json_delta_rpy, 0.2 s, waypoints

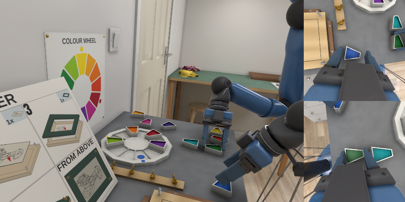R 377 -43 827, 14 56 -82, 97 -24 0, 55. L 396 145 858, 50 -29 -82, -51 -86 0, 70. Base. Camera 606 625 1182, -1 -95 -30, -100 -2 7

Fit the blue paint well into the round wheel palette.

{"right": {"position": {"x": 8.9, "y": 0.8, "z": 34.2}, "rotation": {"roll": -0.6, "pitch": 0.2, "yaw": -0.3}, "grip": 0.47}, "base": {"forward": -0.2, "left": -0.2, "turn_left": 0.0}}
